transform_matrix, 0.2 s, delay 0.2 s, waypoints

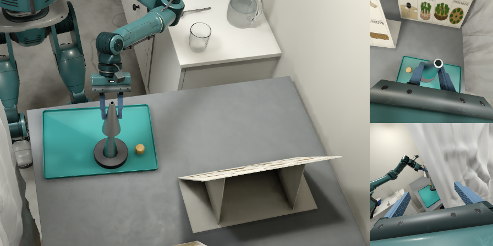R 358 -324 290, 57 82 -7, 80 -57 -17, 110. L 590 132 227, 59 -13 -80, -22 -98 0, 36. Base. Camera 1453 -143 1530, -49 30 -82, 35 93 13
right matrix: 0.183 0.802 0.569 0.358 -0.042 -0.571 0.820 -0.324 0.982 -0.174 -0.071 0.290; gripper: 0.110
left matrix: 0.781 -0.217 0.586 0.590 -0.172 -0.976 -0.131 0.132 0.601 0.002 -0.799 0.227; gripper: 0.036
base: 0.000 0.000 0.000

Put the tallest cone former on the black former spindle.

right matrix: 0.183 0.802 0.569 0.358 -0.042 -0.572 0.819 -0.324 0.982 -0.174 -0.071 0.290
left matrix: 0.779 -0.222 0.587 0.590 -0.176 -0.975 -0.135 0.132 0.602 0.002 -0.798 0.149; gripper: 0.026
